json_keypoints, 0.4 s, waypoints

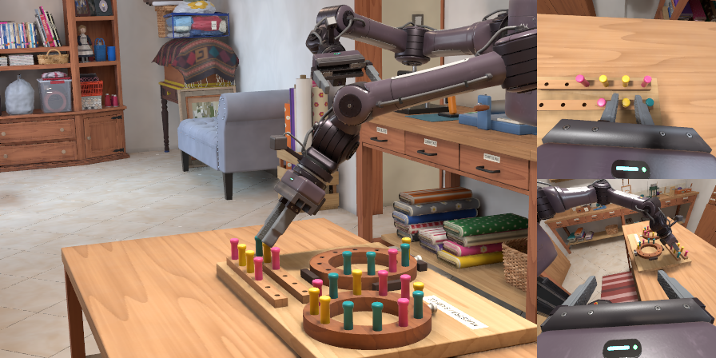R 459 -78 1149, -20 89 -40, 98 19 -5, 110. L 673 350 925, 61 13 -78, 21 -98 0, 28. Camera 732 1787 1303, -4 -98 -19, -100 5 -3
{"right": {"points": [482.0, -185.7, 1197.3, 394.8, -90.8, 1152.4, 522.3, -66.1, 1145.4]}, "left": {"points": [600.0, 333.9, 1019.0, 678.0, 326.4, 925.0, 668.0, 373.2, 925.2]}}

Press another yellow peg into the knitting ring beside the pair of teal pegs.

{"right": {"points": [482.6, -185.7, 1197.3, 395.3, -90.9, 1152.2, 522.7, -66.0, 1145.3]}, "left": {"points": [600.2, 334.0, 1007.6, 678.2, 326.5, 913.6, 668.3, 373.3, 913.8]}}
